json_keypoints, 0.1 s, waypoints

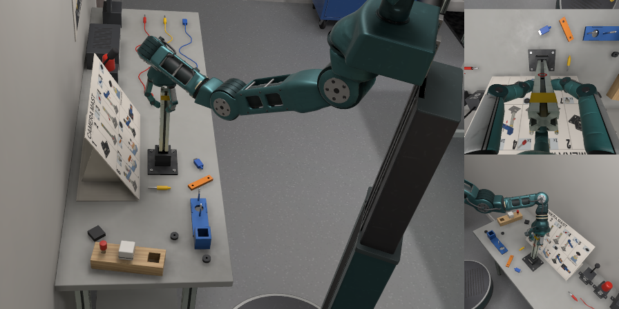R 592 -204 250, -3 -1 -100, 10 100 -1, 25, tips 0 -21 152, 22 13 151, -15 8 151. Base. Camera 74 1103 1360, 15 -72 -68, -94 -31 12
{"arm": {"points": [595.4, -203.5, 370.3, 589.8, -226.7, 250.6, 594.2, -181.6, 250.2], "thumb": [0.0, -21.0, 151.5], "index": [21.7, 12.6, 150.9], "middle": [-14.5, 8.4, 150.6]}, "base": [0.0, 0.0, 0.000]}

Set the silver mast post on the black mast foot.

{"arm": {"points": [594.7, -202.6, 368.6, 590.0, -218.8, 248.8, 593.1, -187.7, 248.5], "thumb": [1.0, 3.0, 138.5], "index": [-4.3, -11.4, 130.9], "middle": [0.5, -4.7, 140.6]}}
